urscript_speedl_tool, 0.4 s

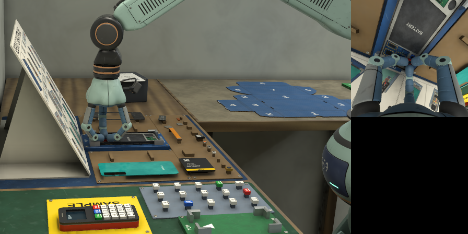R -141 419 1297, 0 100 0, 24 0 -97, 8, tips 0 -11 133, 11 6 133, -10 6 133. Base. Camera 435, 1 26 96, 100 -6 0

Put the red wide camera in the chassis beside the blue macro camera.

speedl(in_tool([0.000, 0.000, 0.000, 0.00, 0.00, 0.00]), a=5)
rq_move(231)
set_thumb([0.000, -0.013, 0.001])
set_index([0.012, 0.006, 0.004])
set_middle([-0.013, 0.007, 0.004])
set_base([0.000, 0.000, 0.000])
